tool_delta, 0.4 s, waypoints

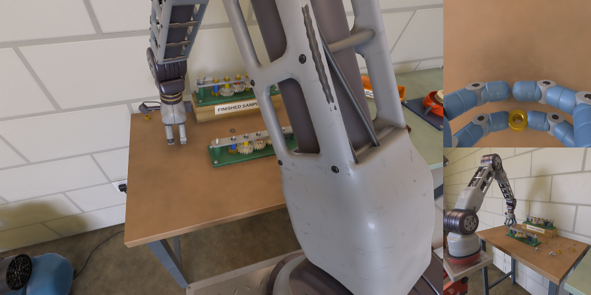R -147 477 481, -6 100 -1, -23 0 97, 1, tips 18 -13 127, 18 4 125, -18 16 130, -18 -15 131. Base. Head -15 48. Camera 497, 0 74 68, 100 0 0

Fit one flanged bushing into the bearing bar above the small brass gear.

R469477426501550499501t500499501i500500499m500489494r500511494 B500500500
